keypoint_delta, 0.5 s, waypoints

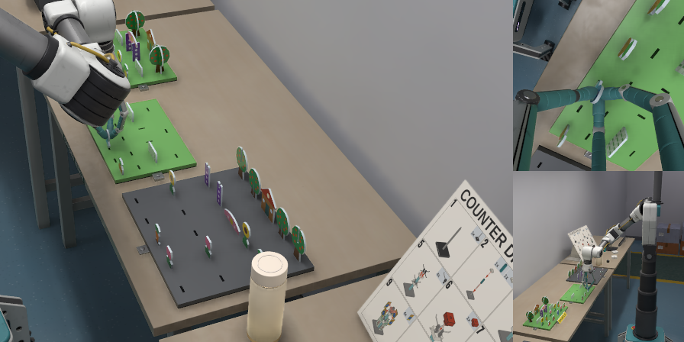R -268 1085 1548, 4 100 -1, 88 -3 47, 0, tips 0 -7 198, 3 4 199, -4 3 199. Base. Camera 1124, 3 60 80, 100 -5 0

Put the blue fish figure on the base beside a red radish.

R500516500462501478541498521t500528488i467479480m531479480 B500500500
